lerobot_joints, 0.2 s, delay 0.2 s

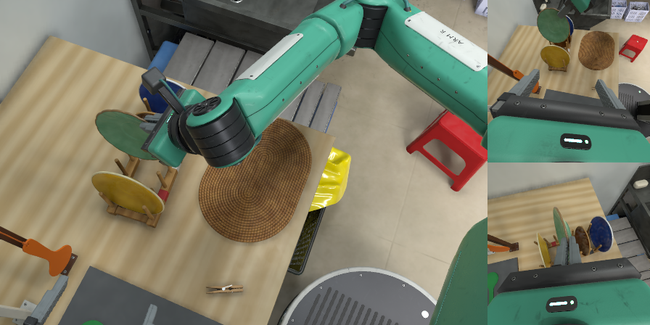R joints 77 29 -73 113 -145 96 70, 654 -89 237, 73 -7 -68, -1 -100 9, 4. L joints 50 55 -32 122 -86 70 -30, 537 174 290, 29 -73 -62, -96 -20 -22, 110. Torso joints 612. Camera 353 134 882, 19 -34 -92, -88 -48 0
{"right_j1.pos": 76.7, "right_j2.pos": 29.2, "right_j3.pos": -73.4, "right_j4.pos": 112.6, "right_j5.pos": -145.0, "right_j6.pos": 96.4, "right_j7.pos": 70.2, "right_grip.pos": 3, "left_j1.pos": 50.5, "left_j2.pos": 54.6, "left_j3.pos": -32.1, "left_j4.pos": 121.6, "left_j5.pos": -85.6, "left_j6.pos": 70.2, "left_j7.pos": -29.5, "left_grip.pos": 100, "t1.pos": 612.2}

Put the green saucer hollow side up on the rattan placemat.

{"right_j1.pos": 74.4, "right_j2.pos": 34.5, "right_j3.pos": -69.4, "right_j4.pos": 118.1, "right_j5.pos": -140.8, "right_j6.pos": 94.4, "right_j7.pos": 71.7, "right_grip.pos": 0, "left_j1.pos": 50.5, "left_j2.pos": 54.6, "left_j3.pos": -32.1, "left_j4.pos": 121.6, "left_j5.pos": -85.6, "left_j6.pos": 70.2, "left_j7.pos": -29.5, "left_grip.pos": 100, "t1.pos": 612.3}
